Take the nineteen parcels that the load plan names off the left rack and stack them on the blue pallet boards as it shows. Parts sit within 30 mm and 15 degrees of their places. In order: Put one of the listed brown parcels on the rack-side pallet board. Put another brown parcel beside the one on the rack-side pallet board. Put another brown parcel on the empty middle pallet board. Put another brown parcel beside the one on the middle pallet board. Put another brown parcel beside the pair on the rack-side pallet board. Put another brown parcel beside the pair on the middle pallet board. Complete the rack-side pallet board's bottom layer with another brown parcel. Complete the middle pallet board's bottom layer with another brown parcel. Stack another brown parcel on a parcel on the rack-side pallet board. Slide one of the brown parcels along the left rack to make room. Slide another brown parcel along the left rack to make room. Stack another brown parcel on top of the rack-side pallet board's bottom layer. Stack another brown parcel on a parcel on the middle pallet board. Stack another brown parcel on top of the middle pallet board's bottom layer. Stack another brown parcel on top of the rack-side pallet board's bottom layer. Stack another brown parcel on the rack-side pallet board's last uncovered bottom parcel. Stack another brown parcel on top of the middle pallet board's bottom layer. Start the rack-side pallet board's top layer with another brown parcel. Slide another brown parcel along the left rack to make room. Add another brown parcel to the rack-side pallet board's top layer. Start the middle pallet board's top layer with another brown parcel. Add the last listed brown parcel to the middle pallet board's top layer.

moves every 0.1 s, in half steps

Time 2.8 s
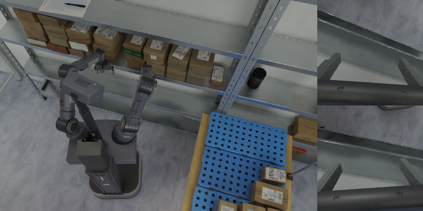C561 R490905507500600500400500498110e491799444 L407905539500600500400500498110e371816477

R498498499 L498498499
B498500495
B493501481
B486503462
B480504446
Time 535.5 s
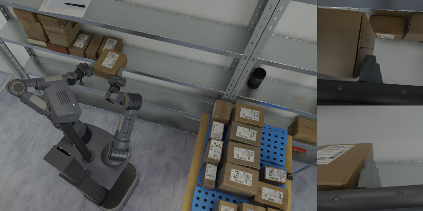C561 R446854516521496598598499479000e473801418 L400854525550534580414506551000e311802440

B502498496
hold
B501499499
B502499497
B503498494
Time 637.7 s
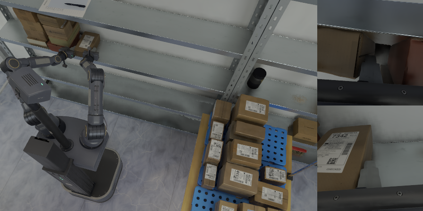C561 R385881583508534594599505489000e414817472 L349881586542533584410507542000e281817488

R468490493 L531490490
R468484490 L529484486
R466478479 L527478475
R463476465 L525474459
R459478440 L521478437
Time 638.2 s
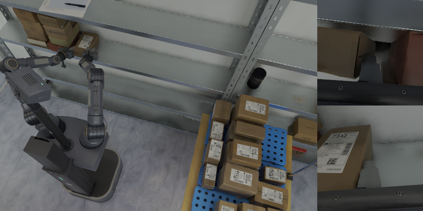C561 R385878579509534594599505489000e414814470 L348878582541534585409507542000e281813485

R456484419 L518484418
R452488407 L514488405
R449490402 L511490399
R445492399e492466466 L508492396
R444492398e487468467 L506494395
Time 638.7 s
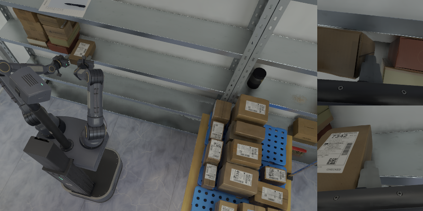C561 R380877559509534593599505489000e416805461 L344877562541534585409507541000e277804472

R440492396e485470468 L504494391
R442490397e486472471 L505492394
R447492415e485480475 L508494414
R454494437e487488484 L515494435
R460494466e490494493 L523496463
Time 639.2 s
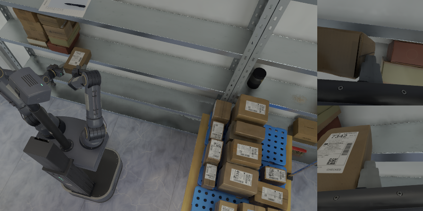C561 R374877537509535593599505488000e414799454 L338876539541534585409507541000e275797457

Re491498499
R468494493
hold
hold
B499500500
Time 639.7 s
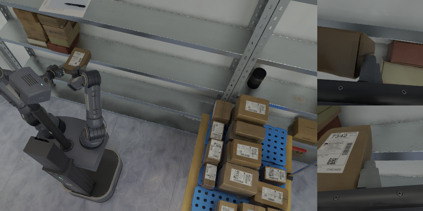C561 R374877537509535593599505488000e413798454 L338876539541534585409507541000e275797457

B490500500
B477500500
B467500500
L527490482 B468501500
B480501500
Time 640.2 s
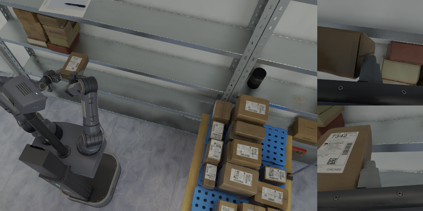C561 R371876524509534593599505488000e410798443 L335876526541534585409507541000e273796445

hold
hold
hold
hold
hold
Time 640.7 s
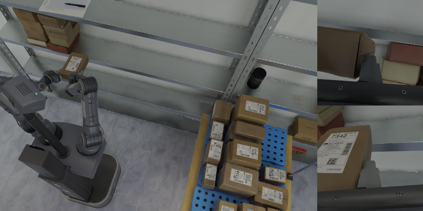C561 R371877525509535593599505488000e410798442 L335876527541534585409507541000e272796445

hold
hold
hold
hold
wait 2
B501499498
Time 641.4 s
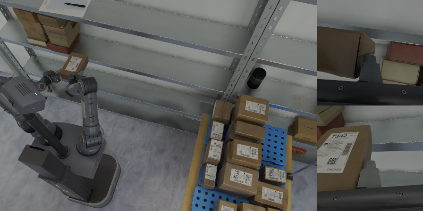C561 R371877525509535593599505488000e410798441 L335876527541534585409507541000e272796444

B502498496
R470492494 B503496493
B503494491
B504493488
B505493487
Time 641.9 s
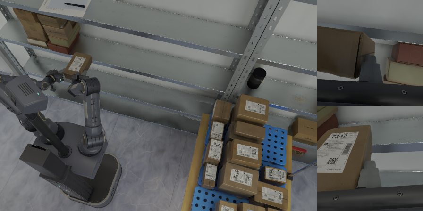C561 R377877525512535593599505486000e414798441 L341876528543534583410507544000e276796447

B505492485
B505491484
B506491483
B506491484
B506491485
